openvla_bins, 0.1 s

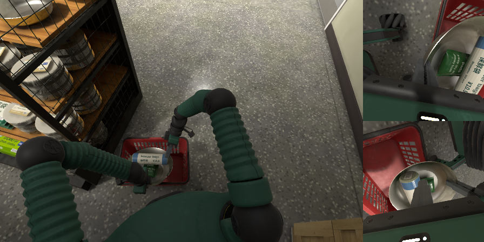R -75 181 932, -30 85 44, 0 46 -89, 0. L -181 328 897, 1 51 86, 2 -86 51, 3. Base. Head -20 57. Camera 1261, 0 -54 -84

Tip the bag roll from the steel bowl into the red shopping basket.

128 128 128 128 128 128 0 128 127 128 128 128 128 0 128 128 128 128 128
